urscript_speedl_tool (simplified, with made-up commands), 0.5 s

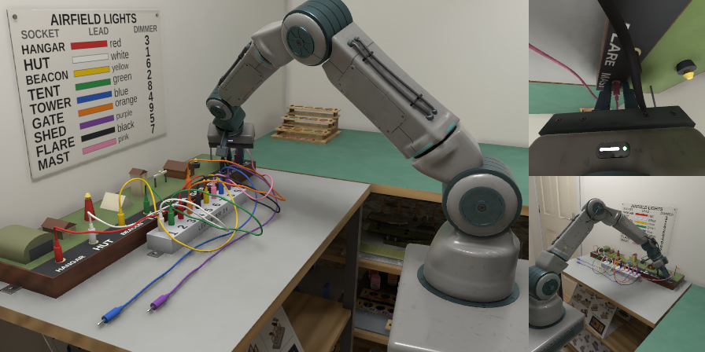R -75 372 1278, 6 79 61, -100 0 9, 21. Base. Camera 426, 0 31 95, 100 0 0

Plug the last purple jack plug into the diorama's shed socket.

speedl(in_tool([-0.014, 0.000, -0.077, 0.01, 0.04, 0.00]), a=5)
rq_move(207)
set_base([0.000, 0.000, 0.000])
